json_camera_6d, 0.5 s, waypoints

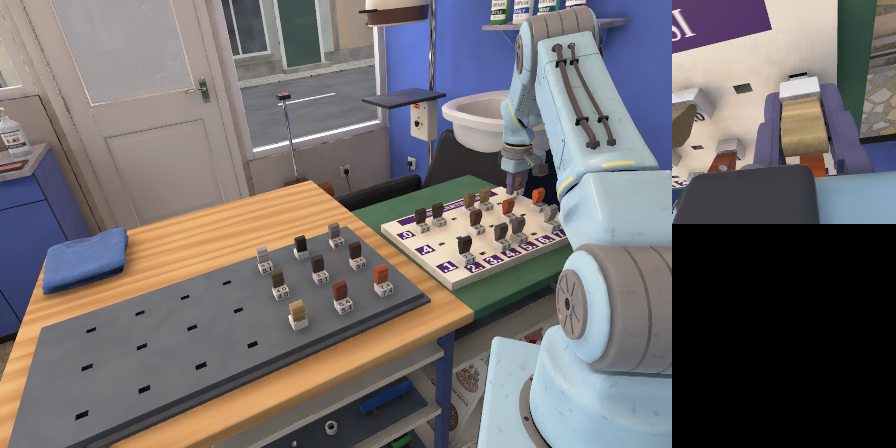R 446 -88 988, 9 87 48, 91 -27 31, 25. Base. Camera 495, -10 -87 -48
{"arm": {"position": [0.446, -0.088, 0.988], "rotation": [-0.399, -0.408, 0.821, 0.912, -0.269, 0.309], "gripper": 0.025}, "base": [0.000, 0.000, 0.000]}

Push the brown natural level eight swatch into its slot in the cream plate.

{"arm": {"position": [0.447, -0.073, 0.997], "rotation": [-0.399, -0.409, 0.820, 0.912, -0.271, 0.308], "gripper": 0.000}, "base": [0.000, 0.000, 0.000]}
